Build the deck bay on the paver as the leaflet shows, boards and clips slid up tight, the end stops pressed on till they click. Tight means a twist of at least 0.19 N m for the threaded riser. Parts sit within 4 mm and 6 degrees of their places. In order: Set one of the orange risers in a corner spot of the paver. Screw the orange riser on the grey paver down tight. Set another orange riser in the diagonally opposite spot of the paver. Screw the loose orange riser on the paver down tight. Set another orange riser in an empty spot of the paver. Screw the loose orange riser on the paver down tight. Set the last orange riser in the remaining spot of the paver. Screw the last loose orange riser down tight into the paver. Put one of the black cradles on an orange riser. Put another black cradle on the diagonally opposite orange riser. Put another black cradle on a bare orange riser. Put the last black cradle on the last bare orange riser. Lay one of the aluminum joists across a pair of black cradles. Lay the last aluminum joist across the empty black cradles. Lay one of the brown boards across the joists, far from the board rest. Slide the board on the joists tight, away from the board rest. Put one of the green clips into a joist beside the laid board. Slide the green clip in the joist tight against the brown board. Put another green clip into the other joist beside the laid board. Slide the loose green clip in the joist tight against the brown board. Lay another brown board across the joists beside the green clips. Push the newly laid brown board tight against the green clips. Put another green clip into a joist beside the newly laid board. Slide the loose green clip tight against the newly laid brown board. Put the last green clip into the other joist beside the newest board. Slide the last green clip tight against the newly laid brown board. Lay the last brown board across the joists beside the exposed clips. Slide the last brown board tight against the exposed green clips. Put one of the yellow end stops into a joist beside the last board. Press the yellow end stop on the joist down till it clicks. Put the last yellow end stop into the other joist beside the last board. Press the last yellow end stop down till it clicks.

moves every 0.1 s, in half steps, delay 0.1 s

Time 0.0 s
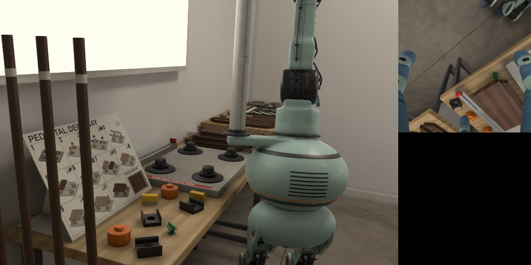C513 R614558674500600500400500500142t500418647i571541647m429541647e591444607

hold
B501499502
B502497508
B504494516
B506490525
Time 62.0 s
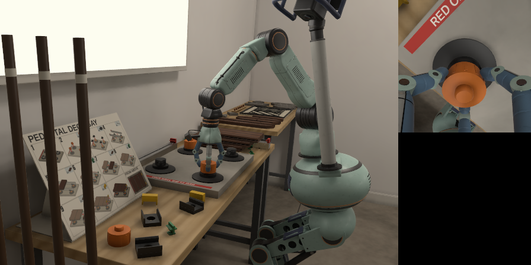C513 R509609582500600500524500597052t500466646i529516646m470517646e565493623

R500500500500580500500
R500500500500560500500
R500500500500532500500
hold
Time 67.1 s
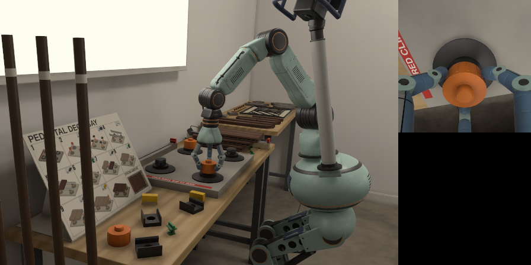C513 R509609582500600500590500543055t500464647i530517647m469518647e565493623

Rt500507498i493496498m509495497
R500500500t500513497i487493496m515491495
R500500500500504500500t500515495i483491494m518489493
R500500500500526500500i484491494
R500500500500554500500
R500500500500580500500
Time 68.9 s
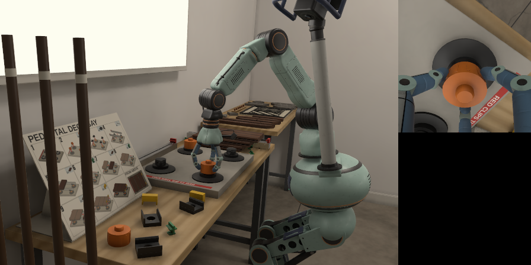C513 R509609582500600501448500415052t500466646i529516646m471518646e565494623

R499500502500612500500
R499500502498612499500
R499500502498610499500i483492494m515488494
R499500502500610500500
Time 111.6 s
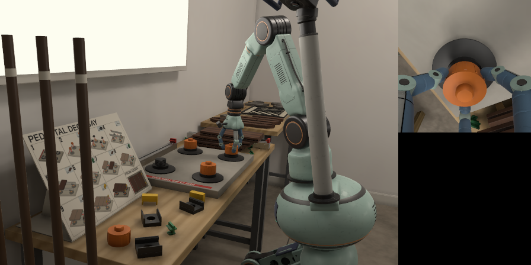C513 R537609651500600500500500600052t500466646i529517646m471518646e560483595

R502500501499612502500
R501500498499610502500
R501500498500610500500
R500500500500610500500
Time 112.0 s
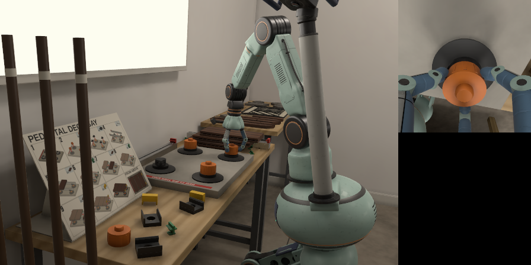C513 R537609651500600500575500566052t500466646i529516646m471518646e560483596

R500500500500610500500
R501500498500610500500
R501500498500612500500
R500500500500610500500m514488495
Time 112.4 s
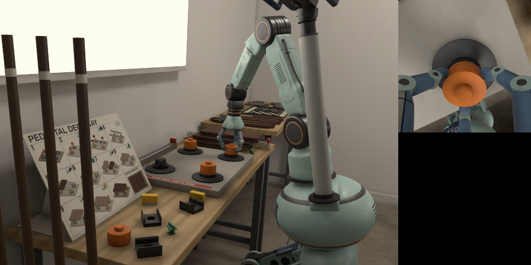C513 R537609651500600500599500489052t500466646i529516646m471518646e560483595

R500500500498606499500
R500500500499592502500
R500500500500570500500
R500500500500546500500
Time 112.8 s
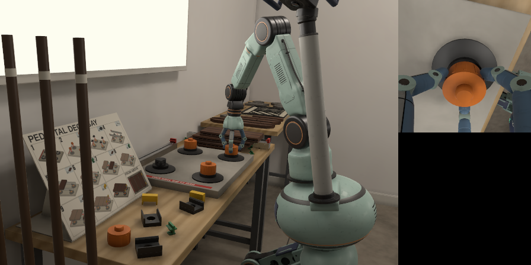C513 R537609651500600500566500425052t500466646i528517646m470517646e560483596

hold
R500500500500504500500
hold
hold
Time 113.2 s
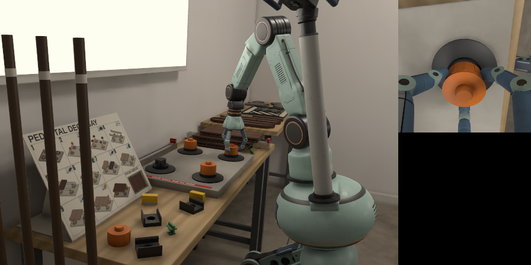C513 R537609651500600500555500417053t500465647i529517646m469517646e560483596

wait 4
Rt500507499i492495498m508495498
Rt500501500i499500500m501500500
Rt500498500i502501500m498501500
Rt500496500i503502500m496502500
Rt500493500i507504500m494503500
Rt500493500i507504500m494503500
Rt500496500i505502500m497502500
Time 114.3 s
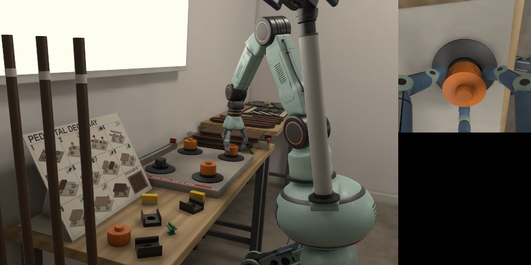C513 R537609651500600500555500417066t500459647i534521646m464520647e560483596

hold
R500500500500484500500
R500500500500458500500
R500500500500430500500
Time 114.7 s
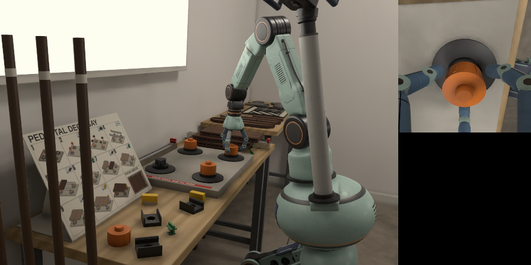C513 R537609651500600500567500426069t500458647i536521646m463521646e560483596

R500500500500404500500
R500500500500390500500
R500500500502384501500
R500500500502384501500
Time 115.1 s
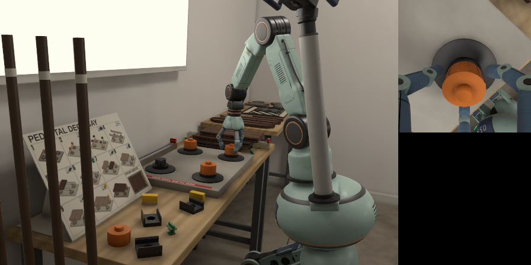C513 R537609651500600500600500496069t500458647i537521646m463521646e560483596

R501500498500388500500
R500500500500402500500
R500500500500424500500
R500500500500454500500t500505500i496498500m504498500
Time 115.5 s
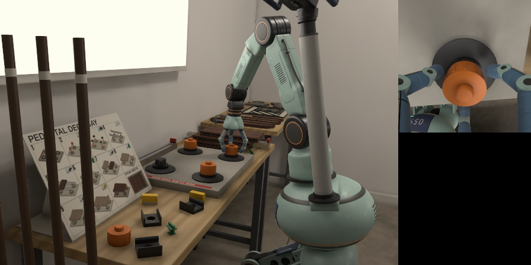C513 R537609651500600500578500563069t500458647i537521646m463521646e560483596

R500500500500480500500
Rt500505500i496498500m504498500
Rt500505500i496498500m504498500
Rt500505500i496498500m504498500
